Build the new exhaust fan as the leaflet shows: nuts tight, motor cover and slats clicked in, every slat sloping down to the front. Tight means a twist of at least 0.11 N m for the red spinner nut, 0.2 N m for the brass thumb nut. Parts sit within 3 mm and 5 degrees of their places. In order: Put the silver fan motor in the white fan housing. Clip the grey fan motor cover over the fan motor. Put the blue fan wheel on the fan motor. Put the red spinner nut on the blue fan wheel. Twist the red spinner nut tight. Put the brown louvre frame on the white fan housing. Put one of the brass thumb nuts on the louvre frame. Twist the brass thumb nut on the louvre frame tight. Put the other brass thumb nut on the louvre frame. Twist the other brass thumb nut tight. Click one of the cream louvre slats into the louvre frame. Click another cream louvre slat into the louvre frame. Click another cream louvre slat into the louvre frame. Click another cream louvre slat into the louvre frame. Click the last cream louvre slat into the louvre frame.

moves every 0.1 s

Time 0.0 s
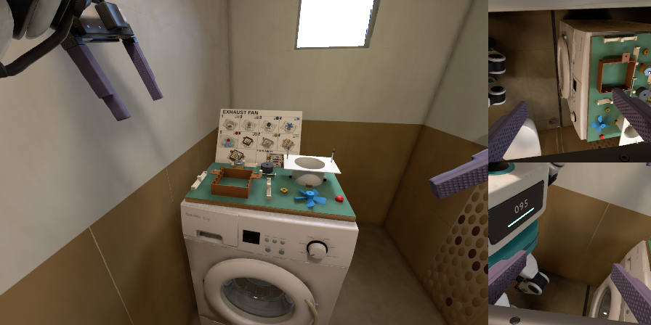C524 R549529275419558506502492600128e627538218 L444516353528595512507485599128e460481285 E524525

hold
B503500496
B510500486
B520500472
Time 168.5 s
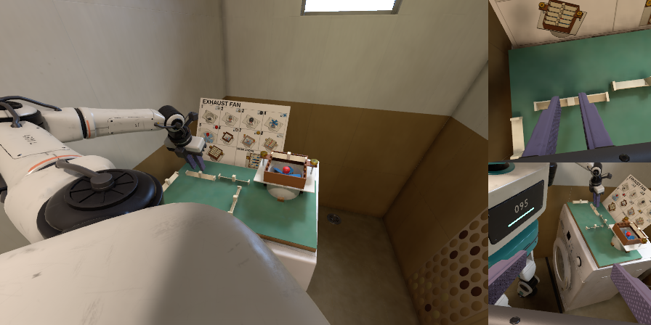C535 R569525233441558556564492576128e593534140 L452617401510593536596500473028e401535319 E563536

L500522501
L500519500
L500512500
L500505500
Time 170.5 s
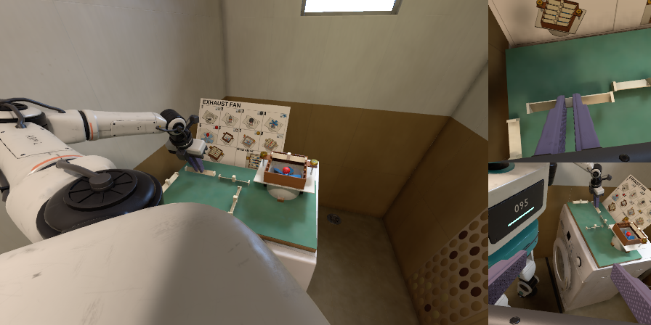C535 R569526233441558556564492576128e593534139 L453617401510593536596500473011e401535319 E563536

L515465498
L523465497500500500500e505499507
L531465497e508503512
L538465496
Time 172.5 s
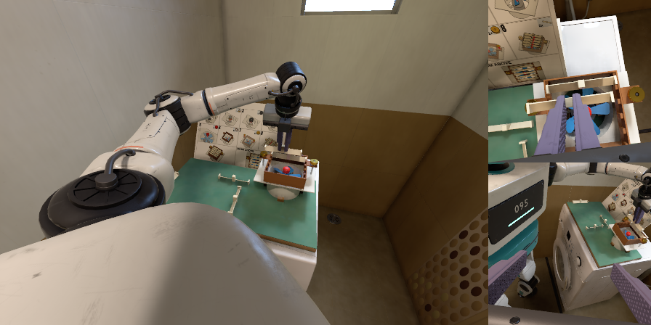C535 R569525233441558556564492576128e593534140 L534588392510593536596500472011e455543355 E563536

L515506499
L507510500
L503510500
L501508499
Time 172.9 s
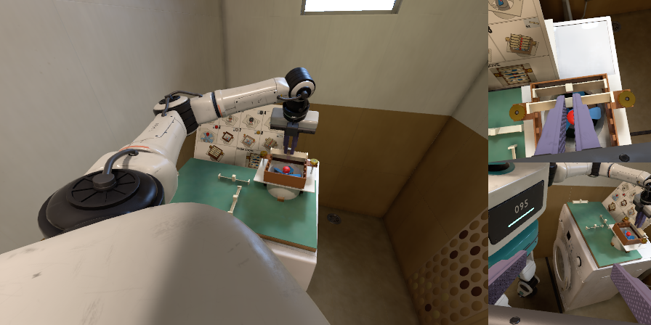C535 R569525233441558556564492576128e593534140 L538591392511593536596500472011e458543355 E563536

hold
hold
hold
L499501500
L499502500500501500500
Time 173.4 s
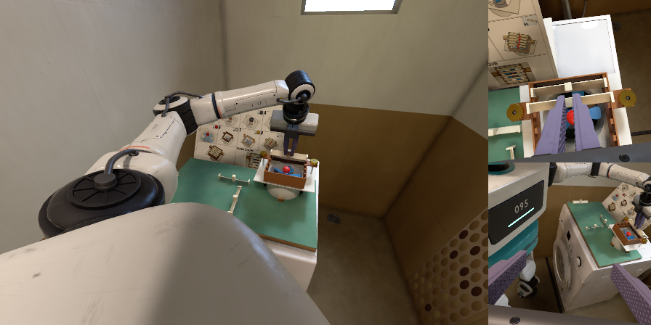C535 R569525233441558556564492576128e593534140 L538592392511593536596500472011e458544355 E563536

L500503500
L500504500
L500504500501500501500
L500504500
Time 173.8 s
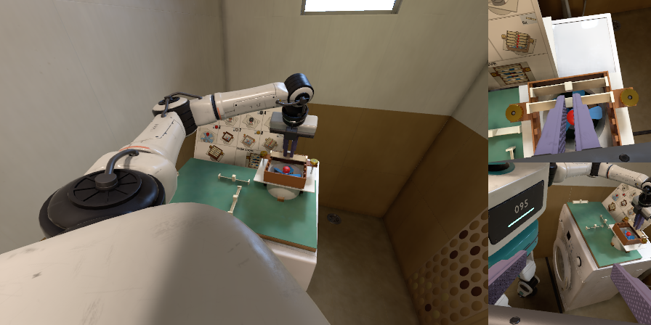C535 R569525233441558556564492576128e593534140 L538594392511593536596500471011e458544355 E563536

L500506500
L500508500
L500509500
L500509500
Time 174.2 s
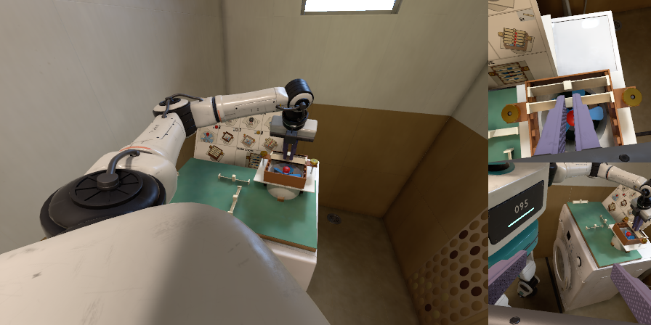C535 R569525233441558556564492576128e593534140 L538597392510592537596501471011e457545355 E563536

L500506500
L500504500
hold
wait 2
L500504501
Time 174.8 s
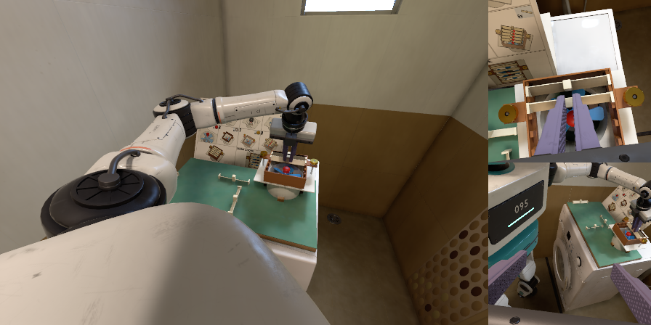C535 R569525233441558556564492576128e593534140 L538598392511593536596500471011e457545355 E563536

L500506501
L500509501500500500500
L500512501
L500514501
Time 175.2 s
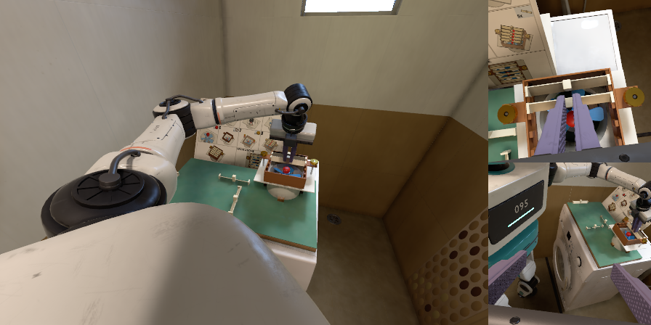C535 R569525233441558556564491576128e593534140 L538599392511592537596500471011e457545355 E563536

L500514501
hold
hold
L499510501
L499506501
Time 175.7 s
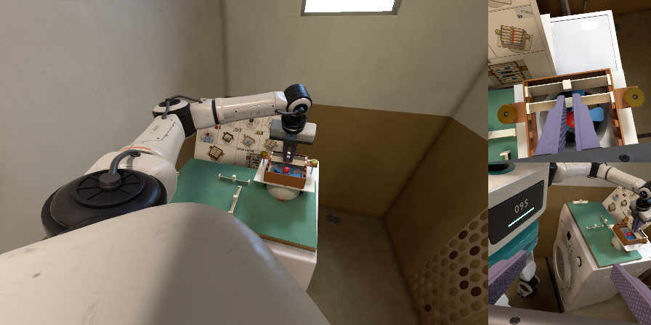C535 R569525233441558556564491576128e593534140 L538599392511592537596500471011e457545355 E563536

L499502500
L499499500
L499498500
hold
hold
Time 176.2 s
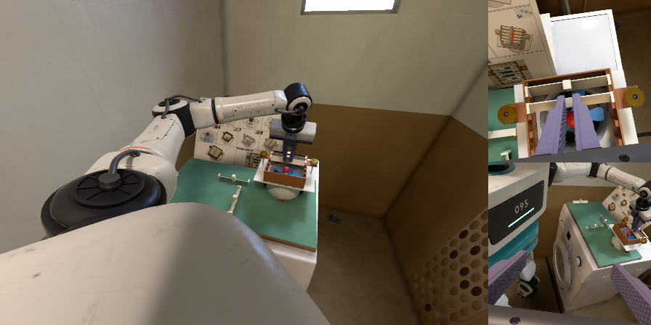C535 R569525233441558556564492576128e593534140 L538598392511592537596500471011e457545355 E563536

L500499500
L500500500500500501517
hold
hold
hold
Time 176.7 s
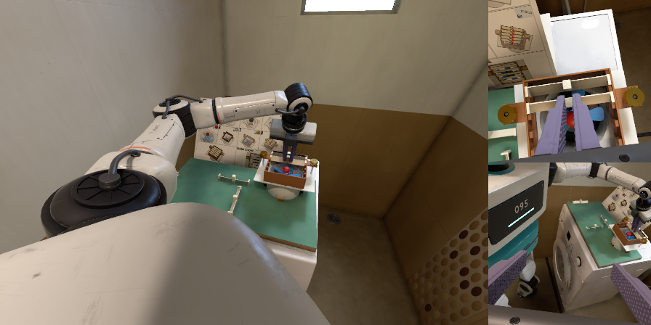C535 R569525233441558556564492576128e593534140 L538599392511592537596500471011e457545355 E563536

hold
hold
hold
hold
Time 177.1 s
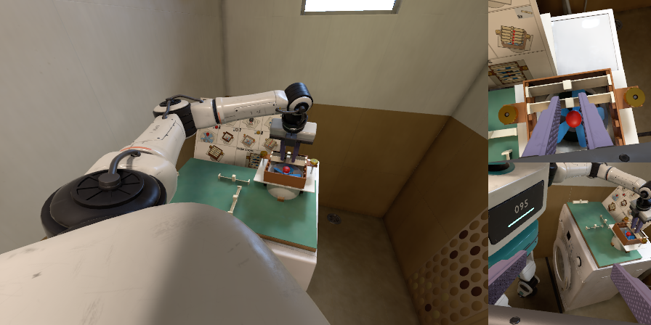C535 R569525233441558556564492576128e593534140 L538598392510592537596501471028e457545355 E563536

L500496500
L499490500
L498484500499499499500
L494481500499498499500
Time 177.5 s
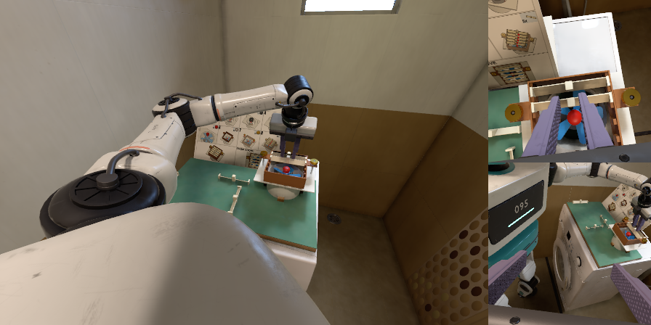C535 R569525233441558556564492576128e593534140 L537593392511593536596500472028e457544355 E563536

L483488500498494499500
L470497499497489498500
L458501500497484497500
L449503499496480496500
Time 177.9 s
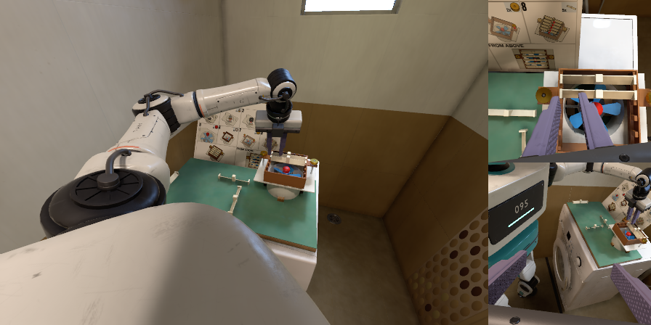C535 R569525233441558556564492576128e593534140 L523592391508594534599495491028e448542353 E563536

L445504499496479495500
L444504500497479495500
L444503500497479495500
L445503499497479494500e456489474
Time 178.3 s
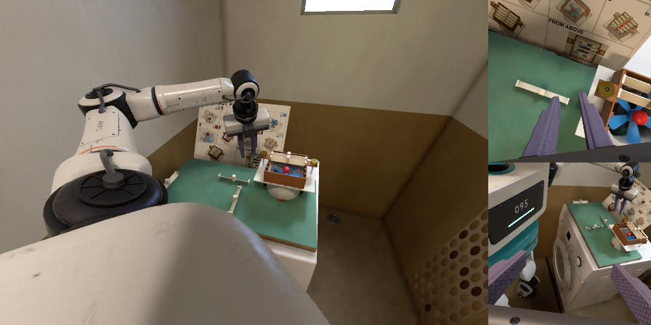C535 R569525233441558556564492576128e593534140 L498593391505595532596487523028e427537345 E563536

L445503499498478493500
L445503500498478493500
L444503500498479494500
L445504500498479494500e468494465
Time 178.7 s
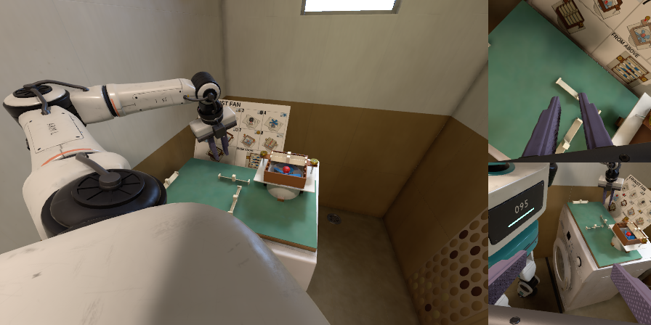C535 R569525233441558556564492576128e593534140 L474594391505595532582478553028e410532330 E563536

L445504500498479495500e473498467
L444503500497479497500e479497471
L443503499495477501500e487495480
L442504497493476506500e495492490
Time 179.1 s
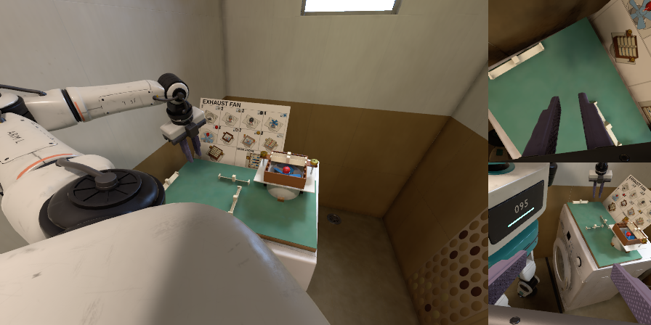C535 R569525233441558556564492576128e593534140 L450596390497596527559480578028e401531318 E563536

L441505497492477510500e500492498
L443507498493478512500e503493503
L451517498494480512500
L462528497495484511500
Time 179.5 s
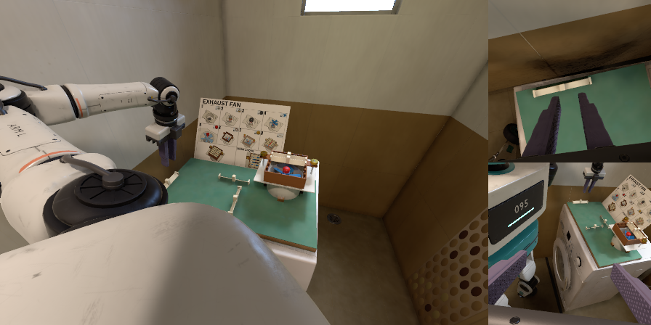C535 R569525233441558556564492576128e593534140 L427602389475596512533497594028e401528318 E563536

L477534498497491508500
L489534499499496504500
L496524500
L500513500
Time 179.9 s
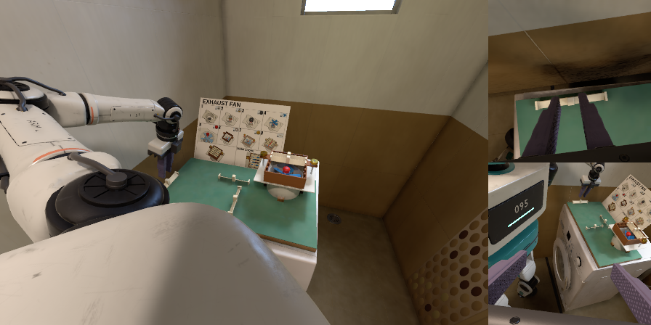C535 R569525233441558556564492576128e593534140 L422614388469595508527500596028e404528322 E563536

L501505500
hold
L500500500
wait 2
L500503500500500501500
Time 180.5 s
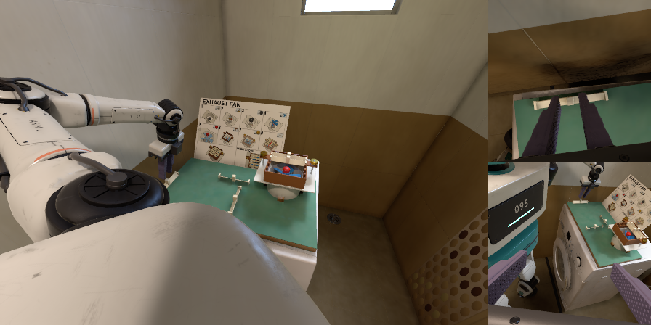C535 R569525233441558556564492576128e593534140 L422615388469595509527500596028e404528323 E563536

L500508500e501506503
L500516500
L500522500
L499518500
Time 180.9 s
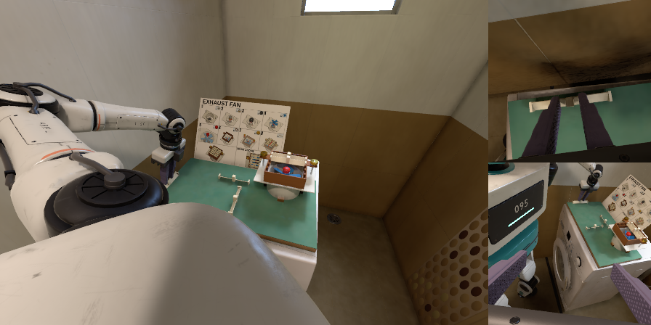C535 R569525233441558556564492576128e593534140 L422623388469595508527501596028e405530324 E563536

L500511501
L500505500
hold
hold
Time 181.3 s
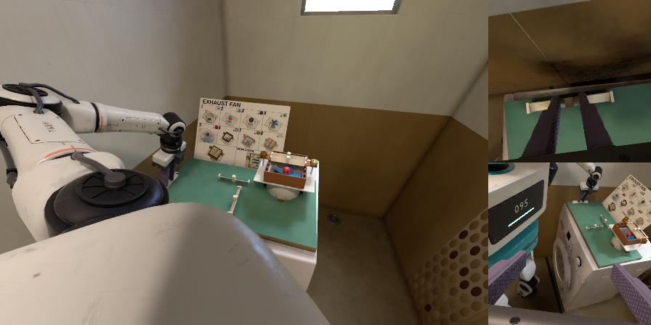C535 R569525233441558556564492576128e593534140 L422625388469595509527500596028e405530325 E563536

L500500500500500500472
hold
hold
hold
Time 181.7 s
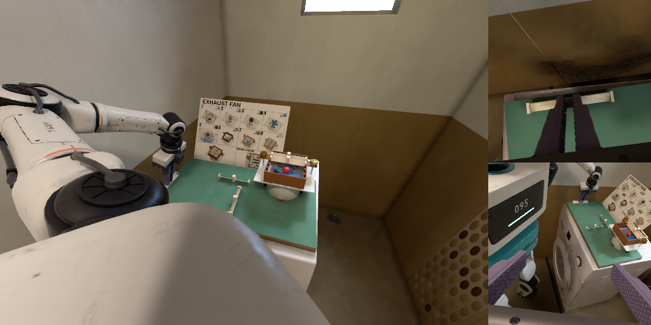C535 R569525233441558556564492576128e593534140 L422624388468595509527500596011e405530325 E563536

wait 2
L500497500
L500492500
L501480500
L503468500501501499500
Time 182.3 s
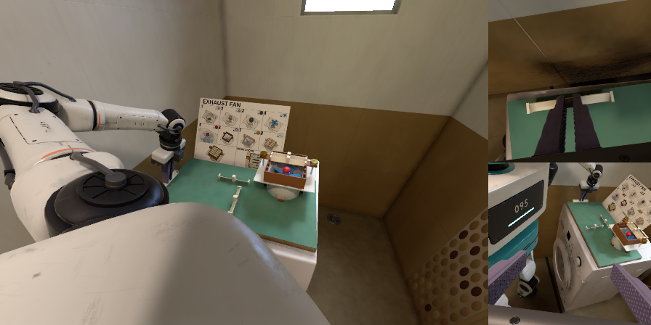C535 R569525233441558556564492576128e593534140 L422620388469595509528500596011e405529324 E563536

L512460500502505496500e491495486
L524457500502509493500e490499485
L538457501504515491500e492501488
L549461501505520490500e494502491
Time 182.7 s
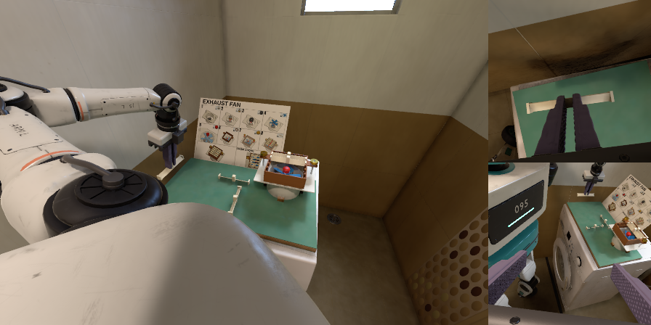C535 R569525233441558556564492576128e593534140 L432602389479596517540493591011e401528318 E563536

L555470500506522490500e497504496
L558481500507523490500e499507500
L558490500506523494500e504508509
L557496499504523498500e510507518
